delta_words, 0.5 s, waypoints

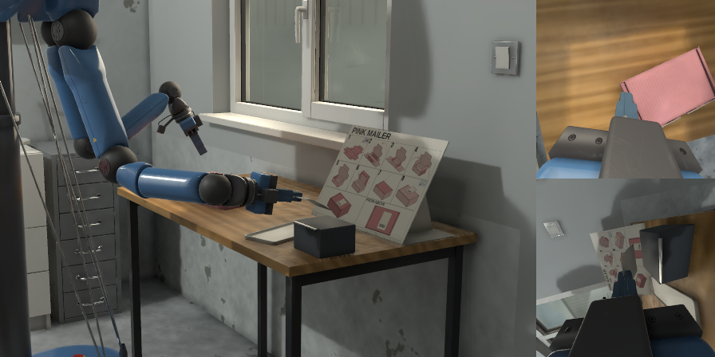R 67 399 1911, 84 18 51, -15 98 -9, 0. L -223 400 2667, 46 88 7, 16 0 -99, 0. Base. Camera 1312, 0 18 98, 100 0 0

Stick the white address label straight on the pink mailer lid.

R left 8 up 6 away 14 tipaway 0 open 1 L right 0 B500500500
